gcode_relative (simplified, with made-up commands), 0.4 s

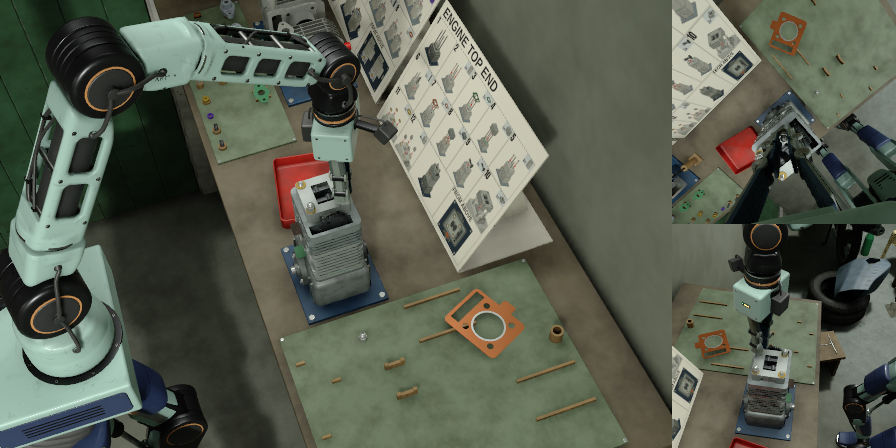R 498 117 257, 0 0 -100, -44 -90 0, 12. Base. Camera 258 -830 1469, 14 58 -80, 95 -31 -7

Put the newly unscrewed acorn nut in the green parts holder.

G91 G1 X-0.3 Y-0.7 Z0.2 A-0.4 B0.0 C51.5 S0.3
